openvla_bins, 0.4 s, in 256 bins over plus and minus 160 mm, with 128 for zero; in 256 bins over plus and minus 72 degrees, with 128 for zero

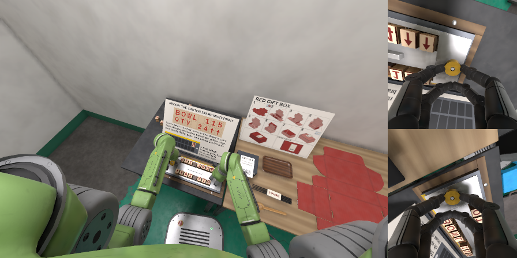R 125 262 805, -9 50 86, -66 61 -43, 24, tips 18 -20 147, 18 20 146, -18 4 142, -18 -5 142. L -124 180 864, 2 47 88, -99 -11 7, 24, tips 19 20 146, 18 -20 146, -18 -4 141, -18 6 141. Base. Head 8 55. Camera 1676, 0 -57 -82

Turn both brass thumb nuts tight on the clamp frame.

139 125 130 128 180 202 19 128 128 128 128 128 128 128 128 128 128 128 128 137 133 125 128 174 194 18 128 128 128 128 128 128 128 128 128 128 128 128 128 128 128 128 128
